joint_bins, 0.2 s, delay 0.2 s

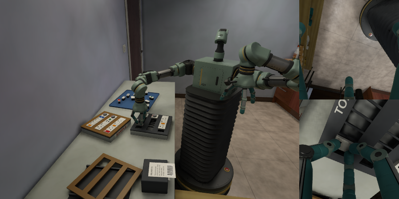R joints 79 31 -75 79 -142 121 64, 580 -200 69, 0 0 -100, -52 86 0, 12, tips 0 -25 147, 7 4 147, -7 4 147. L joints 117 58 -82 121 -114 139 -75, 355 280 295, 0 0 -100, 0 -100 0, 142, tips 0 82 147, 71 -41 147, -71 -41 147. Torso joints 323. Base. Camera 1161 496 658, -62 -65 -43, -72 69 -1

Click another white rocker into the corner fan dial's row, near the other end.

126 127 128 125 128 125 128 15 128 130 128 127 127 127 128 128 128 128 127 127 126 127 128 127 255 128 128 128 128 128 128 128 128 128 128 128 128 128
